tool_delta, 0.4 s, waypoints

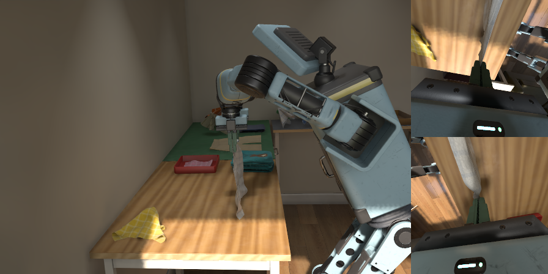R 109 386 1667, -1 100 -2, -99 -1 13, 2. L 79 369 1408, 1 100 0, 99 -1 -12, 2. Base. Camera 1430, -1 22 98, 100 6 0

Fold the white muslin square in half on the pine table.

R496551540500500502498 L504449539500501500498 B500500500
